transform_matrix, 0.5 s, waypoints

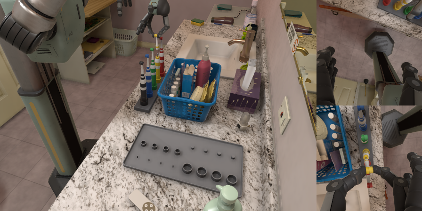R 469 74 274, -11 -14 -98, -96 28 6, 7, tips 0 -12 143, 23 79 144, 0 12 146, -23 79 145. L 301 208 345, 0 0 -100, 0 -100 0, 126, tips 0 76 145, 23 -74 147, 0 -74 147, -23 -74 147. Base. Camera 539 -893 670, -5 76 -64, 100 6 0
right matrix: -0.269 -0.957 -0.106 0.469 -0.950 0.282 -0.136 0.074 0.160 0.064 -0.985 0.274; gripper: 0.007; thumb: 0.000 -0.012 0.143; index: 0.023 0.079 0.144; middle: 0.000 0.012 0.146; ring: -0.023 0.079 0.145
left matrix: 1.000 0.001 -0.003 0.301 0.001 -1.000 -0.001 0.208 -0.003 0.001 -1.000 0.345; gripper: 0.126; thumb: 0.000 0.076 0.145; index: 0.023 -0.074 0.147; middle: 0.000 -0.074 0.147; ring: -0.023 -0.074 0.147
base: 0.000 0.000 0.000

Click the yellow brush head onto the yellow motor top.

right matrix: -0.273 -0.957 -0.100 0.472 -0.949 0.285 -0.132 0.075 0.155 0.059 -0.986 0.263; gripper: 0.000; thumb: 0.000 0.015 0.128; index: 0.023 0.079 0.145; middle: 0.000 -0.031 0.115
left matrix: 1.000 0.000 -0.001 0.301 0.000 -1.000 0.000 0.207 -0.001 0.000 -1.000 0.345
